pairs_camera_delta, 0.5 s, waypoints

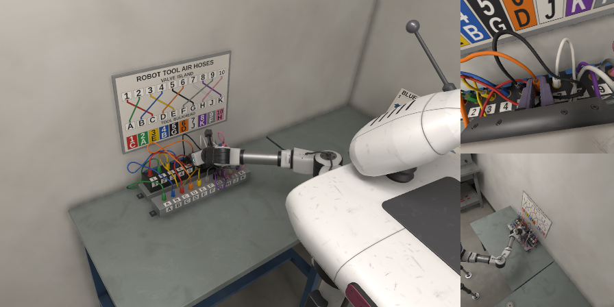R -147 5 1509, -53 -2 85, 81 -30 50, 12. Base. Camera 1025, 6 -80 -60

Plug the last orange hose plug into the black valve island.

position x=-1 y=+20 z=+16 rotation rx=-0.6 ry=+0.1 rz=-0.2 grip=-12 | base forward=+0 left=+0 turn_left=+0.0
